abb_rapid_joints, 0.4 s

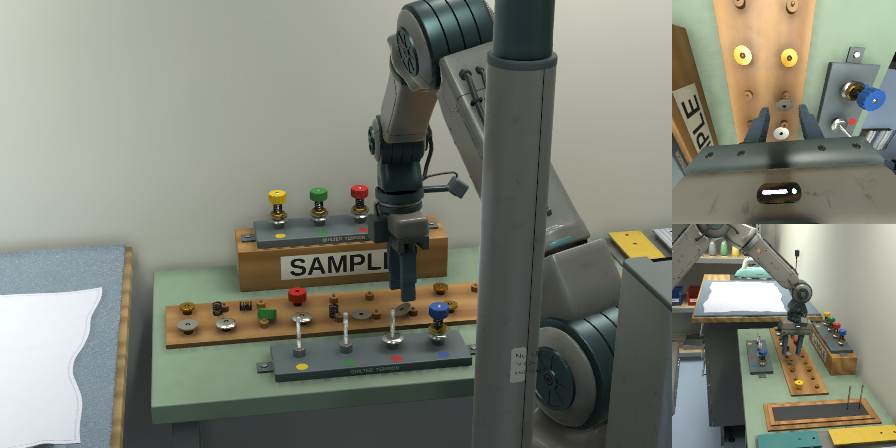R joints -21 38 -20 98 15 53 81, 567 55 52, -10 -1 -100, -99 -6 10, 42. Torso joints 507. Base. Camera -845 465 791, 90 -20 -40, -22 -97 -2
MoveAbsJ [-20.8,37.8,-20.2,98.1,15.4,52.7,80.5], vmax, fine, tool0;
g_MoveTo 41.8;
Set_torso [507.0];
Set_base [0.0,0.0,0.0];

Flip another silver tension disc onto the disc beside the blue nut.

MoveAbsJ [-20.5,38.4,-20.2,97.5,15.8,53.3,81.1], vmax, fine, tool0;
Set_base [-0.1,0.0,0.0];
